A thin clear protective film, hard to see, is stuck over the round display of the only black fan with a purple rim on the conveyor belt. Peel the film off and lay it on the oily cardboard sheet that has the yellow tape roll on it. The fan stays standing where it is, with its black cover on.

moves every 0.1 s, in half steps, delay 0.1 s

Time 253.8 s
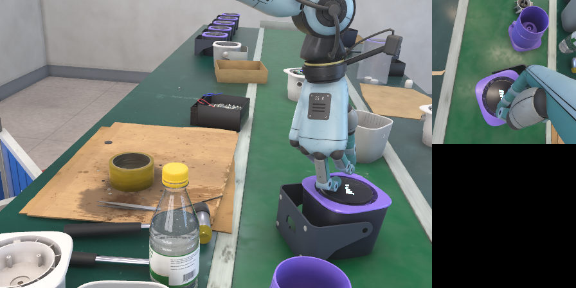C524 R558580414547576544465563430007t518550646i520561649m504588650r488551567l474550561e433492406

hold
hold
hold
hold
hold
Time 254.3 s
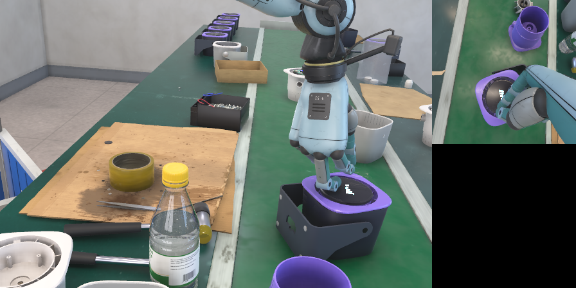C524 R558580414548576544465563430007t518550646i520561649m504588650r488551567l474550561e433492406

hold
hold
hold
hold
hold
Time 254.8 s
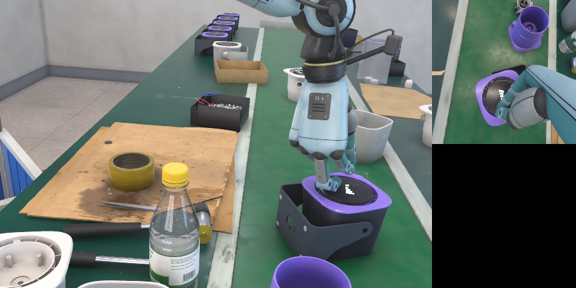C524 R558580414548576544465563430007t518550646i520561649m504588650r488551567l474550561e433492406

hold
hold
hold
hold
hold
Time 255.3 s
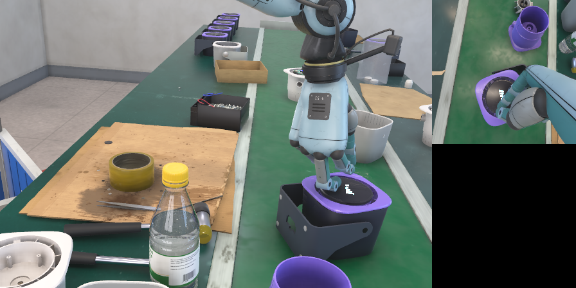C524 R558580414548576545465563430007t518550646i520561649m504588650r488551567l474550561e433492406

hold
hold
hold
hold
hold
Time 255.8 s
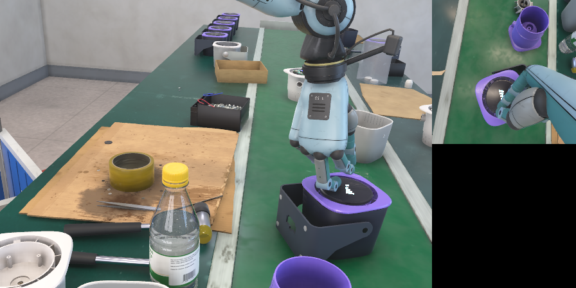C524 R558580414548576545465563430007t518550646i520561649m504588650r488551567l474550561e433492406

hold
hold
hold
hold
hold
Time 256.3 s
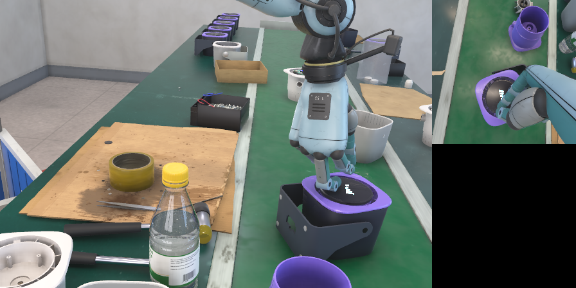C524 R558580414548576545465563430007t518550646i520561649m504588650r488551567l474550561e433492406

hold
hold
hold
hold
hold
